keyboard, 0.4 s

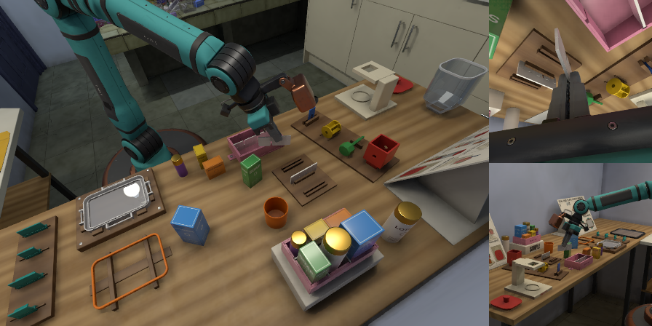R 45 456 484, 44 90 -1, 2 0 100, 2. Camera 1361, -7 76 65, 100 10 0

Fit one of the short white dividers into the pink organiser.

> a30 r1 w14 e25 x1
